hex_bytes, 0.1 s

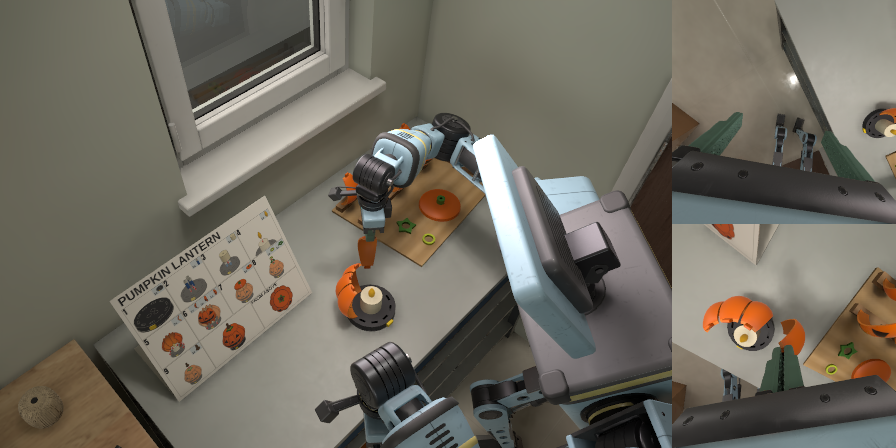R 76 1070 865, 0 100 1, -7 -1 100, 4. L 61 955 352, 0 100 0, -5 0 100, 110. Base. Camera 1262, 0 77 64, 100 1 0

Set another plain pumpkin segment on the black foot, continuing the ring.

81C7AE83B80A7FE7BCFFF800800800800800800000800800800
